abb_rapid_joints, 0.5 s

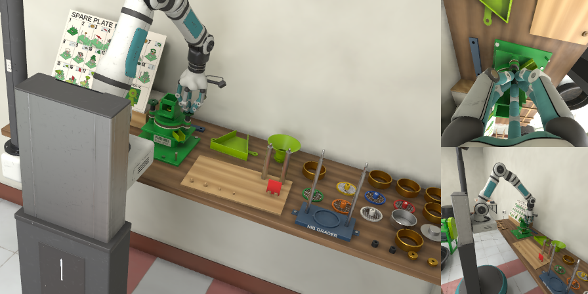R joints 10 20 112 4 48 -151, 537 -68 171, 0 6 -100, -75 66 4, 14, tips 0 -15 146, 14 -5 147, 9 12 146, -9 12 147, -14 -5 147. Torso joints 703. Base. Camera -1106 -655 1119, 82 22 -53, 34 -93 13
MoveAbsJ [9.9,20.5,112.1,4.4,48.2,-151.4], vmax, fine, tool0;
g_MoveTo 13.6;
Set_thumb [0.0,-14.8,146.4];
Set_index [13.8,-4.7,146.5];
Set_middle [8.8,11.7,146.4];
Set_ring [-9.0,11.9,146.7];
Set_little [-14.0,-4.9,146.7];
Set_torso [703.3];
Set_base [0.0,0.0,0.0];

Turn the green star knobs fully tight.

MoveAbsJ [9.9,22.3,112.2,4.7,46.3,-144.6], vmax, fine, tool0;
g_MoveTo 14.0;
Set_thumb [0.0,-14.9,146.4];
Set_index [14.1,-4.8,146.7];
Set_middle [8.4,12.6,146.7];
Set_ring [-9.3,12.2,146.8];
Set_little [-14.3,-4.9,146.8];
Set_base [0.1,-0.1,0.0];
